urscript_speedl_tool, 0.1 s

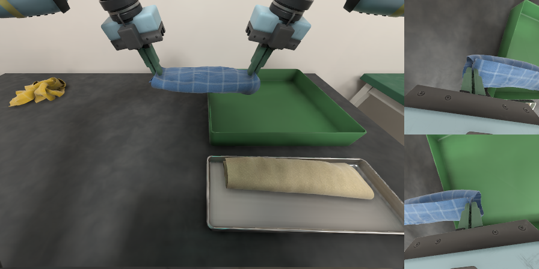R 140 160 375, -18 97 17, 98 18 2, 3. L -125 160 376, 19 97 18, 98 -18 -4, 3. Base. Head 0 49. Camera 312, 0 75 66, 100 0 0

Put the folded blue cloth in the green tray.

speedl(in_tool([0.000, 0.000, 0.000, 0.00, 0.00, 0.00]), a=5) # right
rq_move(254) # right
speedl(in_tool([0.000, 0.000, 0.000, 0.00, 0.00, 0.00]), a=5) # left
rq_move(255) # left
set_base([0.014, -0.167, 0.01])
set_head([0.00, 0.00])
